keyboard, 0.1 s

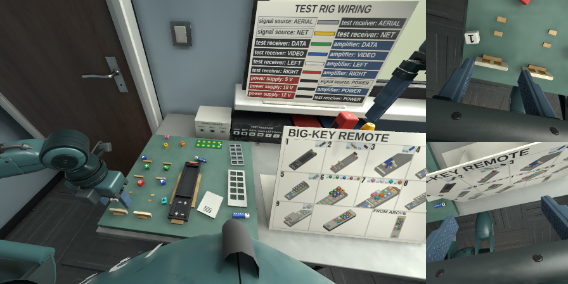R 346 151 228, -1 100 1, 99 1 -12, 110. L -271 418 202, 0 100 0, 99 0 -12, 59. Base. Camera 498, 0 68 73, 100 0 0

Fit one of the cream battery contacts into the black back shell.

L> a1 f1
